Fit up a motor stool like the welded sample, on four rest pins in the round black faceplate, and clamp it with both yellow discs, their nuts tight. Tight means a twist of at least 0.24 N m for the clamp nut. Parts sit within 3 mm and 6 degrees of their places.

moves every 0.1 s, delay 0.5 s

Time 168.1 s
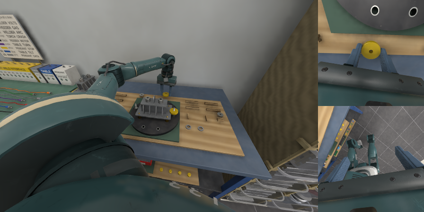C540 R578528237499600499566500425110e609509179 L507599394500600500407500536043e448548348 E549540

L459471464499531500500
L460470464499531500500
L460471464499531500500
L462478466499529500500
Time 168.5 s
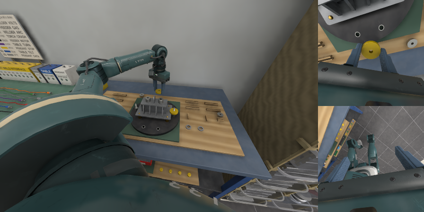C540 R578528237499600499566500425110e609509179 L494586382500600501424500565043e433544344 E549540

L466490469499526500500e470501472
L478511480499517500500
L490529491499508500500
L497537498
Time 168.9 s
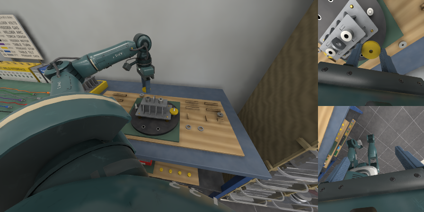C540 R578528237499600499566500425110e609509179 L477574367500600501459499591043e416541334 E549540

L499534499
L500525499
L500515500
L500507500
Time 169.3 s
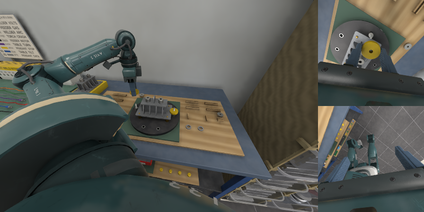C540 R578528237499600500566500425110e609509179 L465574357500600500489500599043e404541322 E549540

hold
L500500500
hold
hold
